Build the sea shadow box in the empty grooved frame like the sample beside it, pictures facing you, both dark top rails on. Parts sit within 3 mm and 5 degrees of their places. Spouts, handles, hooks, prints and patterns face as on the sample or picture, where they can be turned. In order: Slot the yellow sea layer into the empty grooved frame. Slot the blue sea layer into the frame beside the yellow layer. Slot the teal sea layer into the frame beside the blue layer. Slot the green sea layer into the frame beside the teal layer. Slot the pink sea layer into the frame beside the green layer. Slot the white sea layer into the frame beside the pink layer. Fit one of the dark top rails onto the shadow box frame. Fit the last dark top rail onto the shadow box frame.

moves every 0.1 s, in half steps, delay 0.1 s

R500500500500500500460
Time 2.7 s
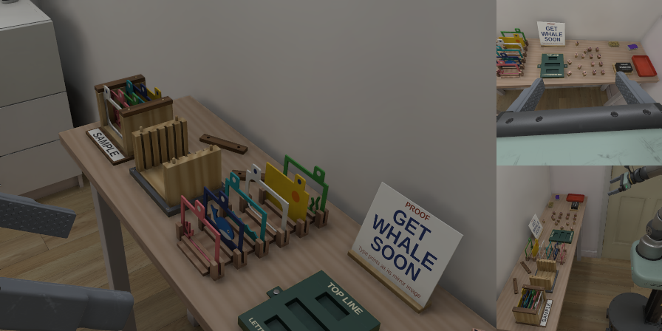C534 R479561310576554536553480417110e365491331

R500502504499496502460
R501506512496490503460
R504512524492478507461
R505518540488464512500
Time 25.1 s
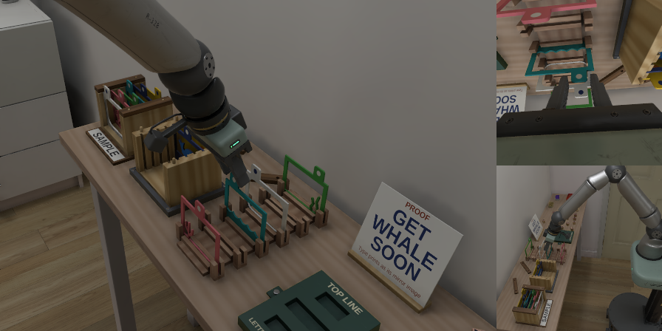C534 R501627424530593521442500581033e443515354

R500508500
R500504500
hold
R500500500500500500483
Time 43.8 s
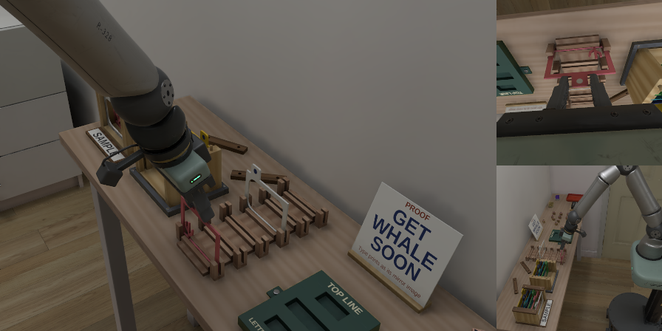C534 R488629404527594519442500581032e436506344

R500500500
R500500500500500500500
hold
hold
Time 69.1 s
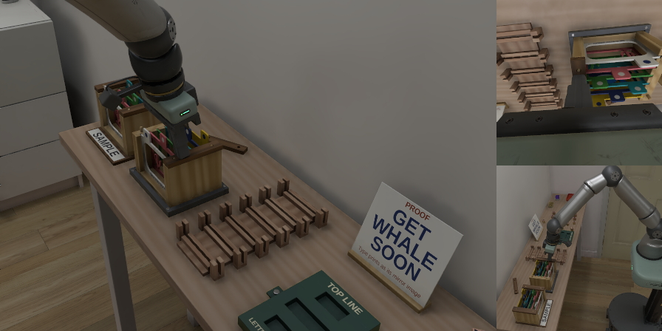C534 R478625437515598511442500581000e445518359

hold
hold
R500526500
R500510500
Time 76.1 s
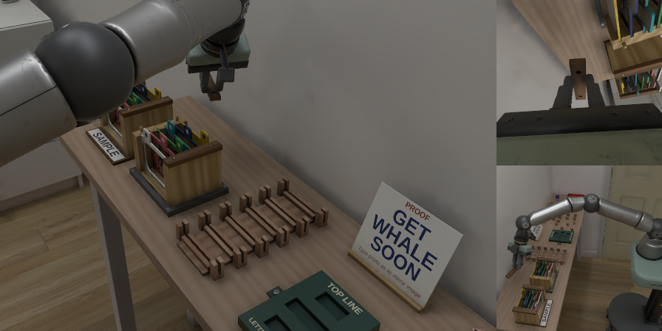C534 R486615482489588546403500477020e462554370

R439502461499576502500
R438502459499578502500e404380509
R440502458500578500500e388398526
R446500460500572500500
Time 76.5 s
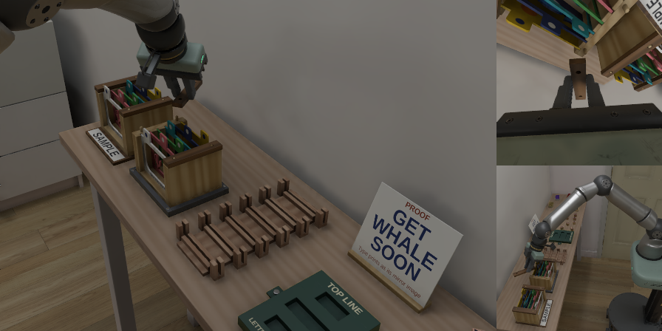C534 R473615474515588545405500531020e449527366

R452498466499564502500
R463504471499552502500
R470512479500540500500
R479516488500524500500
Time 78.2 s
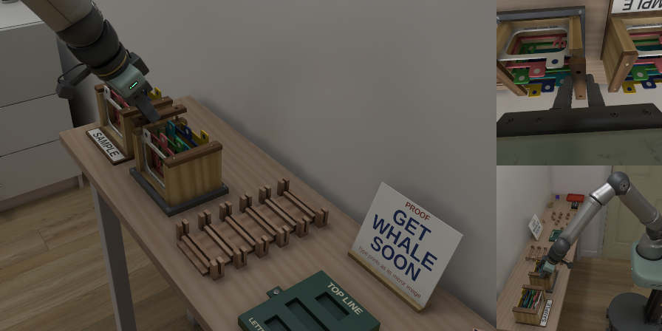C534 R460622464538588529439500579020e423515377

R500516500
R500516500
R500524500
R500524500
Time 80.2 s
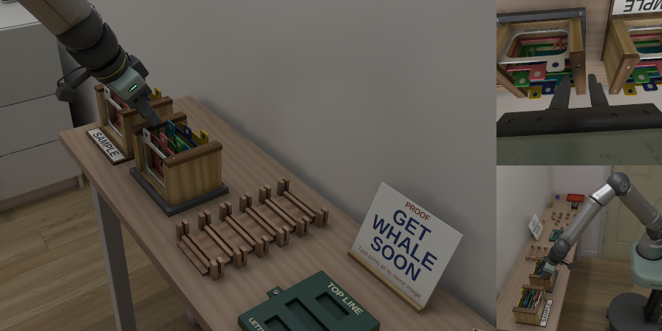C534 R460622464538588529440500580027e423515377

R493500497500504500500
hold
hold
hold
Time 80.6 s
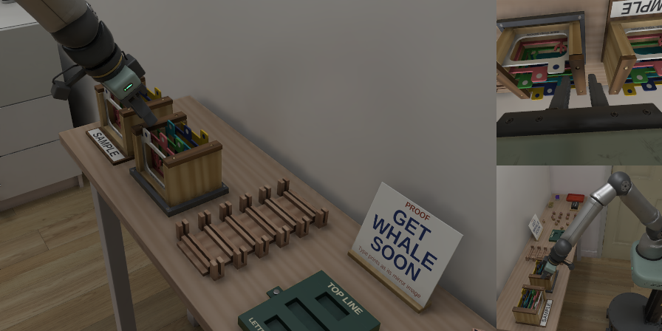C534 R459622463538588528441500581027e422514377

R500500500500500500473
hold
hold
hold
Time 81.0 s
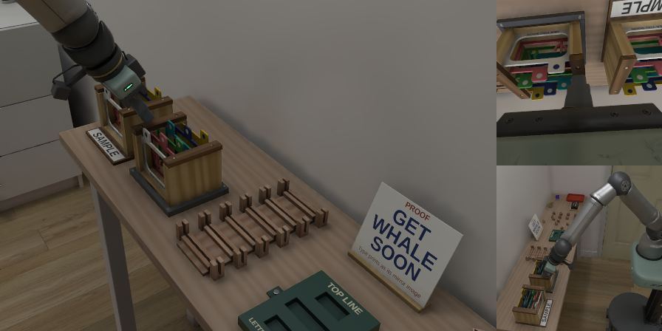C534 R459622463538588528442500581000e422514377

R500502500
R500508500
R500516500e506508505
R500522500e506510510
R500522500e504510511
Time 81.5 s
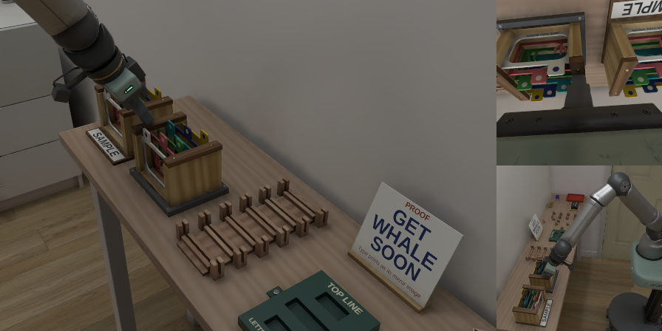C534 R459624463538588528441500581000e422515378

R500526500
R500530500
R500534500
hold
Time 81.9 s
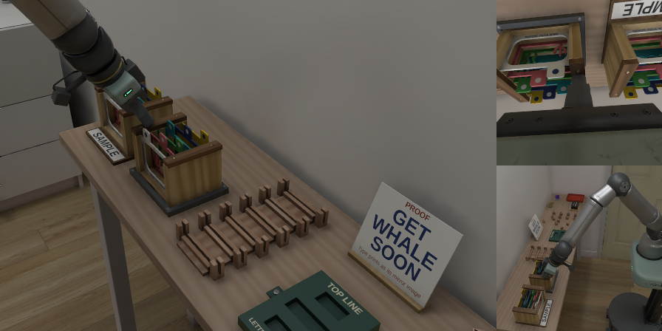C534 R459624463539587529441500581000e422515378

hold
R500524500
R500510500
R500482500
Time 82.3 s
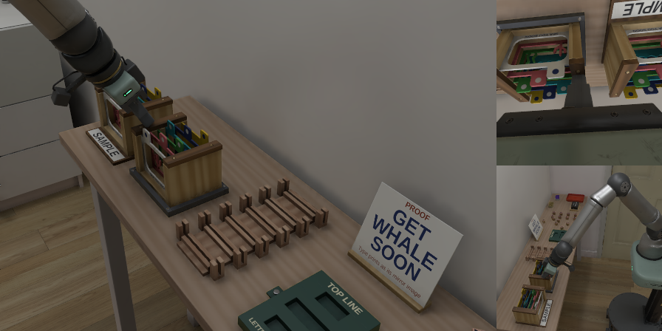C534 R459624463539587528442500581000e422515378

R498452499499502502540
R495422496500500500540
R487414489500500500540
R469422476500500500540
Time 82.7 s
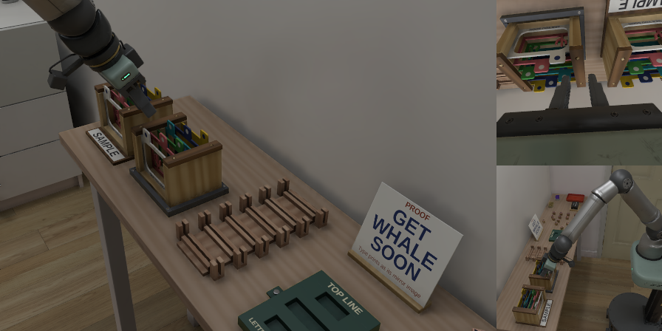C534 R458615463539588527442500581039e421512373

R451436468500500500540
R451452468500500500532
R458468471
R471480477
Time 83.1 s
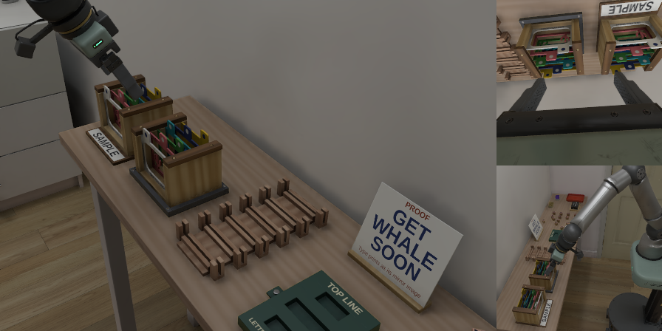C534 R450600457539588528442500581110e414502363

R480488486
R490494493
R495496497
hold
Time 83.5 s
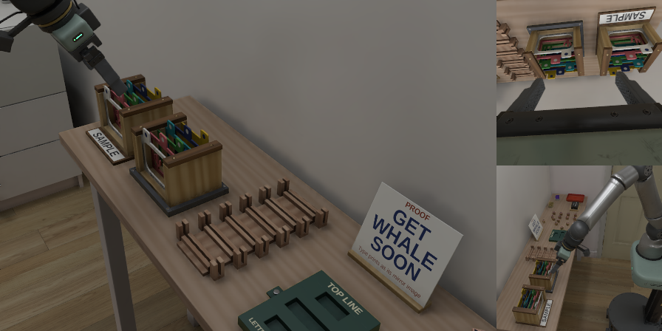C534 R445597453539588528442500581110e410499360

hold
hold
R510504498500500500460
R525510494499500502460
R546520491499500502460e530510501
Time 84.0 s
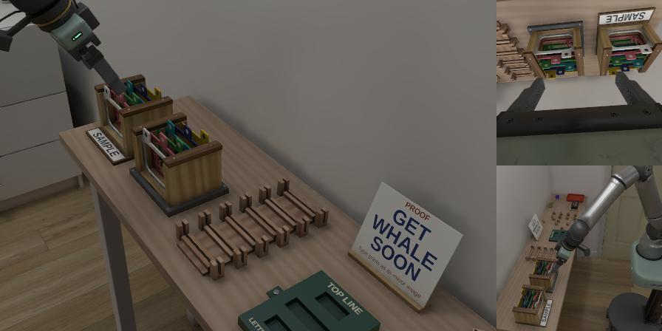C534 R446597453539588528442500581109e410499359

R566526488499500502460
R584532483498500504460
R595536482498500504460
R599540479496500503500
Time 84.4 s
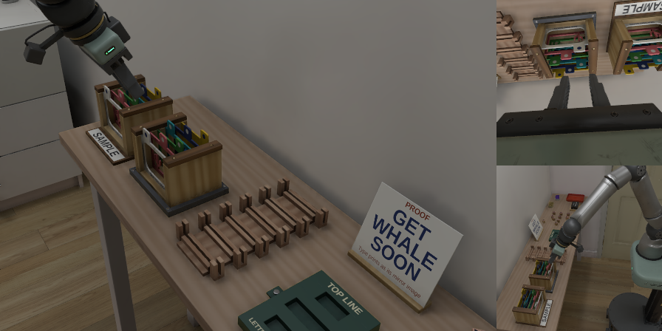C534 R459602450537589527442500581029e418502360

R596540480
R588538483499500502500
R576538486499500502500
R552546490
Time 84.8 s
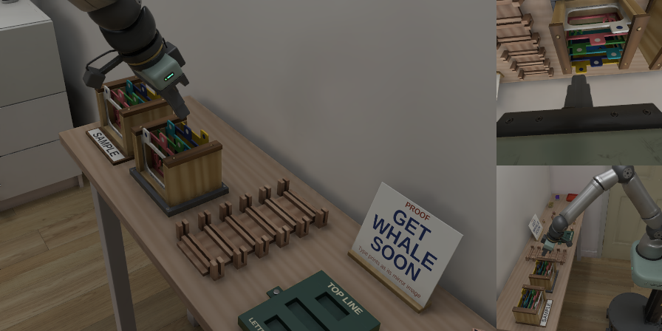C534 R480611446535590525442500581000e431509361

R528550493
R510544498500500500500
R502534501
R500528500
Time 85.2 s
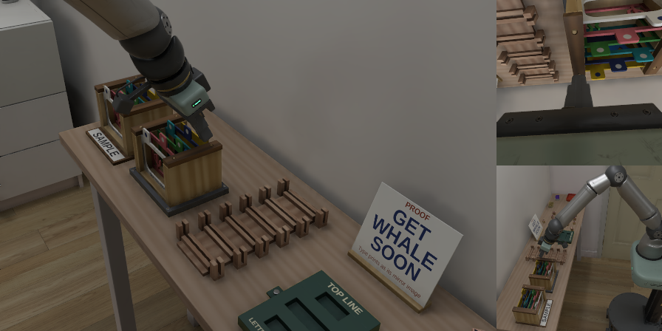C534 R488621444534591525442500581000e436514364

R498528499
R498526499
R498536499e514516509
R498540499e515518510
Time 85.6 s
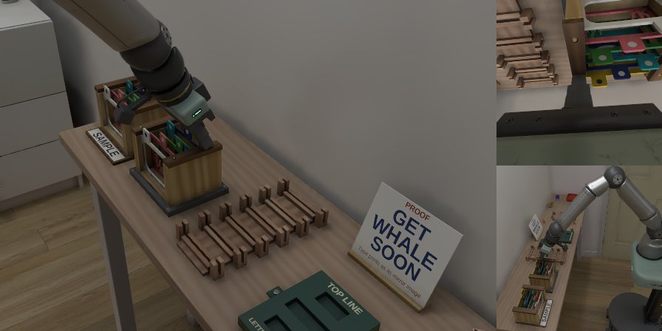C534 R488624444535590526442500581000e436515366

R498542499e512520512
Re510520512
R498542499
hold
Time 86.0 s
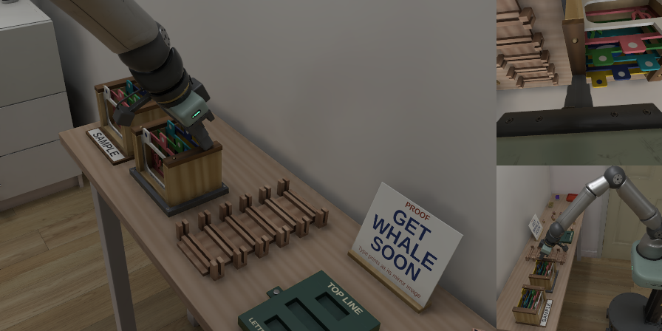C534 R488624444536590526442500581000e437516365

hold
R498532499
R498518499
R498492499
R498462499498500504540
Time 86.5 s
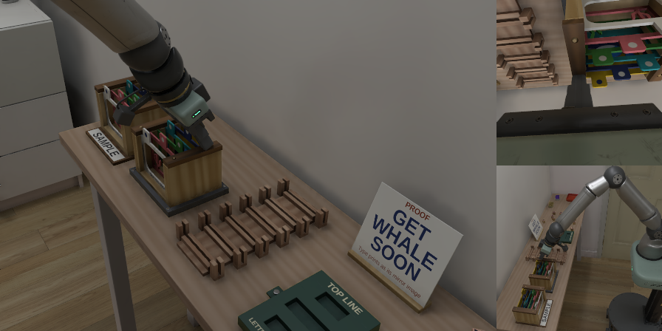C534 R488624444535590525442500581000e437516365

R496428500499500502540
R486418497500500500540
R461426494500500500540
R434440490500500500540
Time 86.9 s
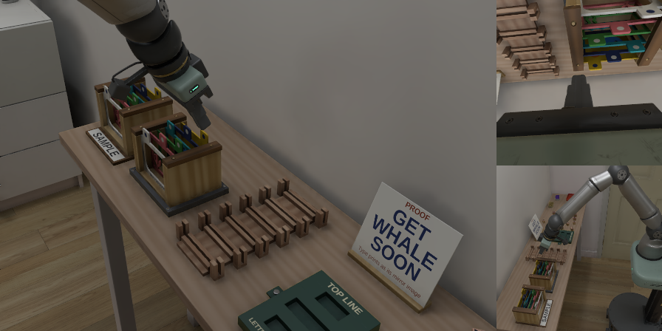C534 R486612444534591525442500581000e434511359

R418456489500500500540
R417468489500500500540
R430478488499500502540
R444484491499500502540
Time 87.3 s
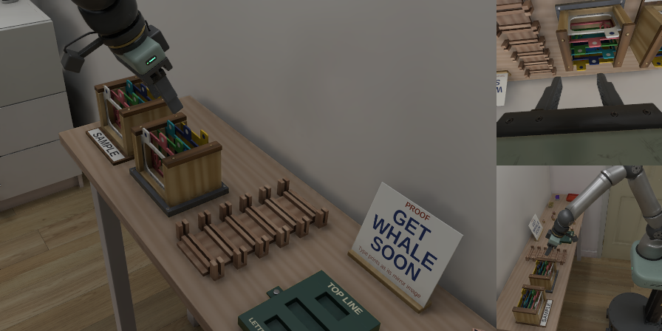C534 R470601442535590525442500581058e422502354

R463490493500500500530
R477494498
R487498498
R494498499
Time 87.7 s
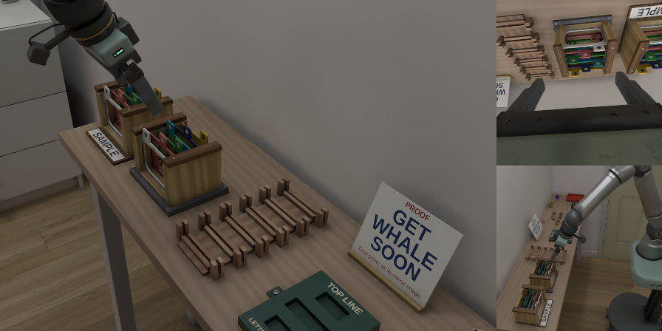C534 R461598440535590525442500581110e416499352

hold
hold
hold
hold
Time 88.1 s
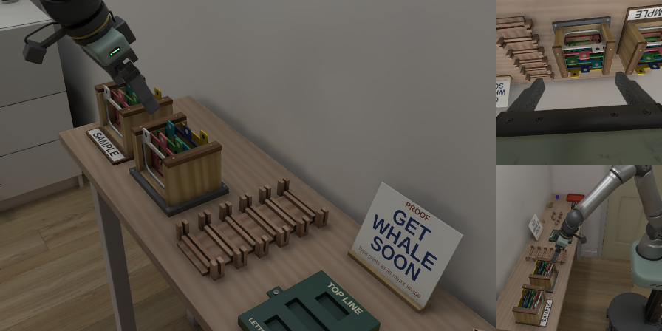C534 R460598440534591525442500581110e416498352

hold
hold
hold
hold
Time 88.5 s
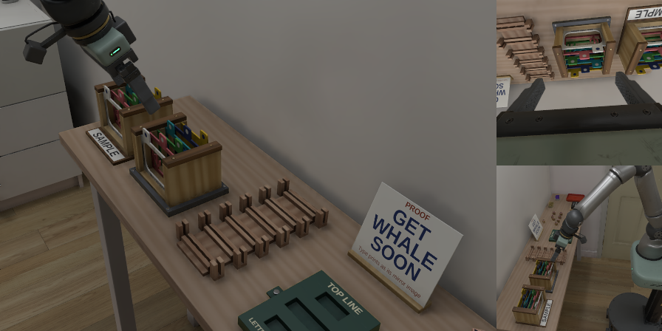C534 R460598440534591525442500581110e416498352

hold
hold
hold
hold
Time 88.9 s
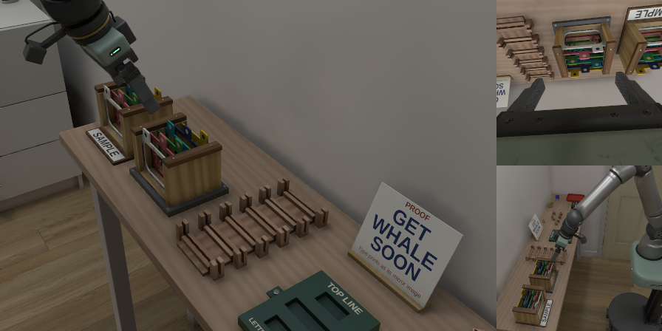C534 R460598440534591525442500581110e416498352

done
